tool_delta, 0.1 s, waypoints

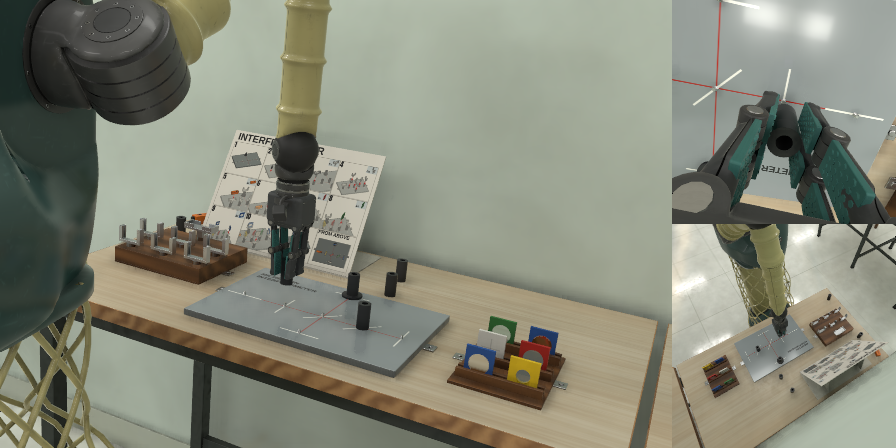R -51 500 1414, 1 100 0, -85 0 53, 21. Base. Camera 590, 2 28 96, 100 -9 0

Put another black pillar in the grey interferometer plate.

R500500503500500485479 B500500500
